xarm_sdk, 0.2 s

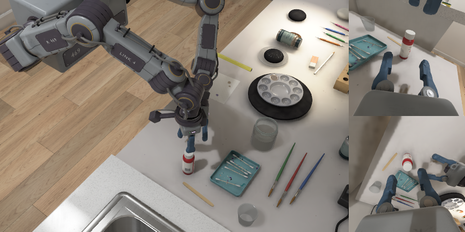R 477 -90 156, 0 0 -100, -79 61 0, 45. L 443 -9 67, 43 -88 -23, -90 -43 -2, 58. Base. Camera 841 -645 1025, -38 53 -76, 81 59 0
right.set_servo_cartesian([477.2, -89.9, 155.7, 179.8, -0.1, -127.8])
right.set_gripper_position(531)
left.set_servo_cartesian([443.0, -9.1, 67.2, -174.4, -76.9, -69.8])
left.set_gripper_position(685)
base.move(0.0, 0.0, 0.0)

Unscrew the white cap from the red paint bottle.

right.set_servo_cartesian([479.7, -84.4, 152.2, 180.2, 0.2, -129.8])
left.set_servo_cartesian([443.0, -15.1, 63.8, -179.5, -77.8, -62.6])
base.move(0.1, 0.1, 0.0)
